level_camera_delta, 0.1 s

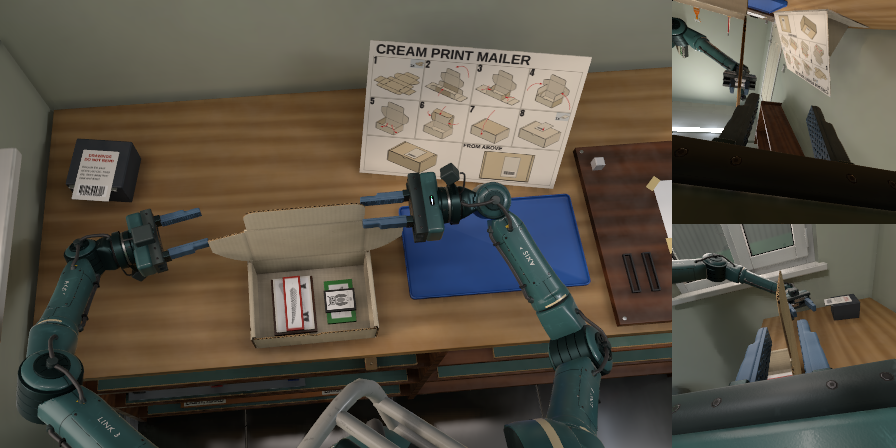R 55 1034 458, -100 2 -9, -9 -1 100, 30. L -255 1141 472, 95 4 32, -32 0 95, 54. Base. Camera 1298, 0 92 39, 100 0 0

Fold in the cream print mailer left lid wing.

R470501498498500502500 L513500505499510500505 B500500500
